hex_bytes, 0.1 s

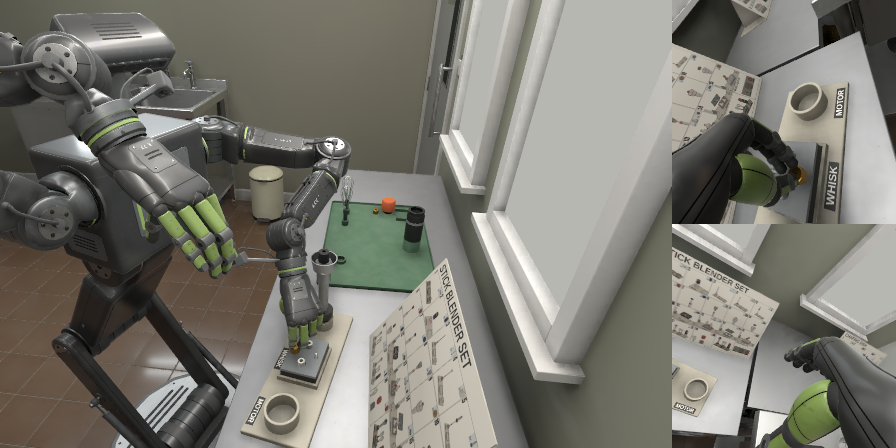R -172 279 406, 0 100 0, 92 0 -39, 96, tips 15 -12 123, 21 106 124, 4 106 125, -13 107 122, -28 104 102. L -66 640 596, 0 100 0, -37 0 93, 3, tips 15 -38 124, 23 -56 125, 6 -58 126, -10 -40 66, -21 -39 60. Base. Camera 721, 2 51 86, 100 -3 0

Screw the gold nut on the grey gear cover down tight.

8008008008008008000008008008008008008008008008008008008008008008008008008007FD8017EFF87800800800800800800800800800800800800800800800800800800
